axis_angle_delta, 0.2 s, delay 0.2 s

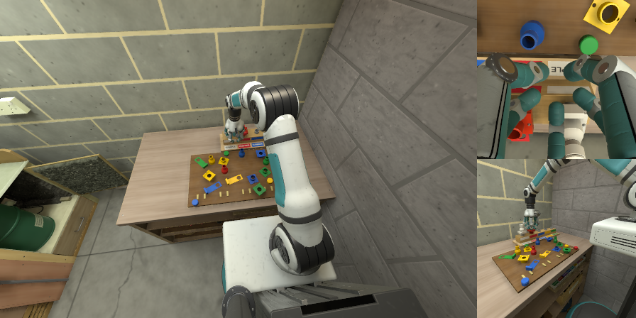R 677 120 168, 0 0 -100, 79 62 0, 35, tips 0 -26 146, 24 -8 147, 16 21 147, -15 21 147, -24 -8 147. Base. Head -7 54. Camera 15 179 876, 58 -7 -81, -12 -99 0

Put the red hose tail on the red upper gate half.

position: -8.1 4.9 -2.3; rotation: -0.09 -0.04 1.00 2.4; gripper: 3.5; thumb: 0.0 0.0 0.0; index: 0.0 0.0 0.0; middle: 0.0 0.0 0.0; ring: 0.0 0.0 0.0; little: 0.0 0.0 0.0
base: 0.0 0.0 0.0
